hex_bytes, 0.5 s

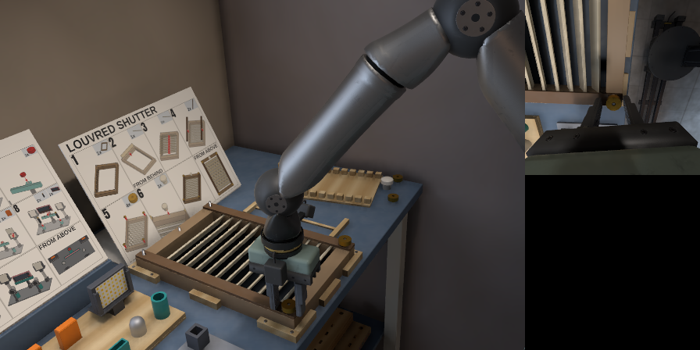R -3 604 692, 1 100 0, 90 0 -44, 38. Base. Camera 1459, -3 45 89, 100 8 0

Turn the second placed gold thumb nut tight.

8048048027F77FE8C4FF5800800800
